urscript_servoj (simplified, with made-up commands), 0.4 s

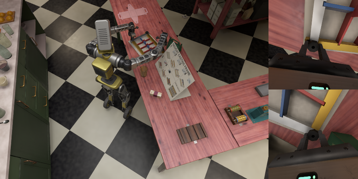R joints 84 35 -79 43 -99 92 -92, 591 -361 1001, 0 0 -100, 99 15 0, 35. L joints 85 4 -83 50 -99 92 10, 565 36 998, 0 0 -100, -57 -82 0, 35. Torso joints 469. Base. Camera -780 -822 2547, 41 27 -87, 50 -87 -3
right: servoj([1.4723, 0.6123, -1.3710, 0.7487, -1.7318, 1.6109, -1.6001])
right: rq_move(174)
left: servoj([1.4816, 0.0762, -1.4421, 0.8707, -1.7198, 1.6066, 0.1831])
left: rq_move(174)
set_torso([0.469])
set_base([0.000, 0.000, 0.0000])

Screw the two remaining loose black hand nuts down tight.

right: servoj([1.4682, 0.6071, -1.3618, 0.7411, -1.7393, 1.6121, -1.2461])
right: rq_move(197)
left: servoj([1.4922, 0.0790, -1.4700, 0.8695, -1.6933, 1.5900, -0.6562])
left: rq_move(255)
set_base([0.000, 0.000, 0.0003])
